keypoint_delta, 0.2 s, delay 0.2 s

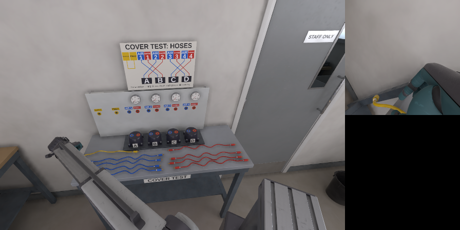R -635 816 686, 21 98 2, -39 6 92, 6, tips 15 30 122, 15 66 123, 6 36 86, -8 31 78, -18 32 70. Base. Head -64 35. Camera 1696, 0 58 82, 100 0 0

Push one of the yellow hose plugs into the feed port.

R482507491524493508523492518t500499500i500500500m500500500r500500500l501500500 B500500500
